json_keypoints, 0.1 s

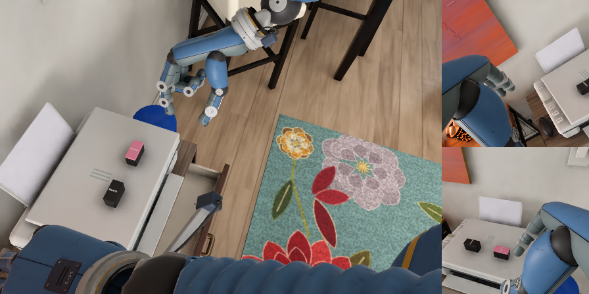R 763 -254 1022, -2 50 -87, 100 1 -1, 36, tips 27 30 198, 28 114 199, 11 70 118, -18 65 105. L 770 166 1112, 0 0 -100, -100 0 0, 154, tips 26 17 196, 37 -167 198, 7 -168 200, -22 -169 194. Camera 612 220 1701, 6 -51 -86, -95 -29 11
{"right": {"points": [764.9, -313.3, 1126.0, 734.8, -253.9, 1022.3, 791.3, -253.4, 1021.5], "thumb": [27.0, 29.8, 197.8], "index": [27.6, 114.4, 199.3], "middle": [10.8, 70.0, 117.6], "ring": [-18.1, 64.8, 104.8]}, "left": {"points": [769.9, 165.6, 1232.5, 683.1, 166.1, 1112.5, 856.7, 165.9, 1112.5], "thumb": [26.4, 17.3, 196.4], "index": [37.1, -167.1, 198.5], "middle": [7.1, -167.7, 199.6], "ring": [-22.1, -168.6, 193.7]}}

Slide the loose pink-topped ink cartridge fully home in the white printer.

{"right": {"points": [787.5, -321.9, 1098.8, 759.2, -250.4, 1002.2, 816.6, -250.4, 1002.5], "thumb": [26.1, 30.1, 198.6], "index": [26.1, 119.0, 199.6], "middle": [10.8, 70.0, 119.9], "ring": [-18.1, 64.8, 106.4]}, "left": {"points": [770.3, 165.5, 1232.4, 683.2, 165.9, 1112.6, 856.8, 165.7, 1112.2]}}
